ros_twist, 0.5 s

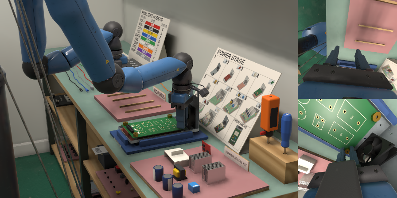R 520 -42 60, -1 0 -100, 70 71 -1, 17. L 368 252 137, 0 0 -100, 100 0 0, 50. Base. Camera -139 -1462 704, 33 88 -33, 93 -36 -3

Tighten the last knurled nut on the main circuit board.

right_twist: {linear: {x: 0.000, y: 0.001, z: -0.002}, angular: {x: 0.00, y: -0.01, z: -0.90}}
right_gripper: {position: 0.009}
left_twist: {linear: {x: 0.000, y: 0.000, z: 0.000}, angular: {x: 0.00, y: 0.00, z: 0.00}}
left_gripper: {position: 0.050}
cmd_vel: {linear: {x: 0.000, y: 0.000}, angular: {z: 0.000}}
